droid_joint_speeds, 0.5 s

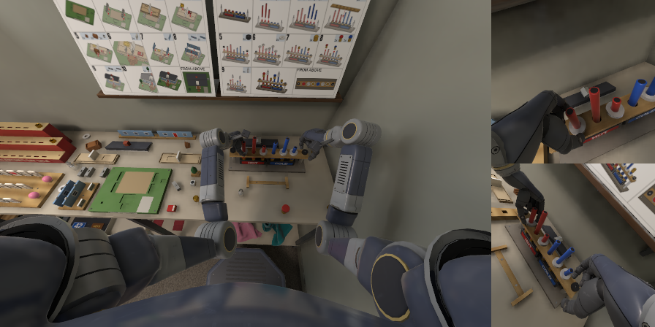R joints 18 27 -7 101 23 -95 -26, 514 -226 182, 0 0 -100, 91 41 0, 28, tips 15 17 125, 15 76 125, 6 44 74, -10 40 66, -22 39 59. L joints -47 34 51 81 -4 -67 0, 578 29 109, 0 -38 -93, -100 0 1, 21, tips 16 -20 125, 15 -68 126, 6 -44 66, -10 -42 59, -22 -41 54. Torso joints 650. Base. Camera 104 1 699, 56 2 -83, 3 -100 0

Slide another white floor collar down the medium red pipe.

[0.00, 0.00, 0.00, 0.00, 0.00, 0.00, 0.00, 0.72, 0.000, 0.000, 0.000, 0.000, 0.000, 0.000, 0.000, 0.000, 0.000, 0.000, 0.000, 0.000, 0.000, 0.000, 0.000, 0.00, 0.00, 0.00, 0.01, 0.00, -0.01, 0.00, 0.69, -0.001, 0.022, 0.002, -0.002, -0.030, 0.004, 0.000, 0.001, 0.004, 0.000, 0.001, 0.001, 0.000, 0.001, 0.000, 0.000, 0.000, 0.000, 0.000]
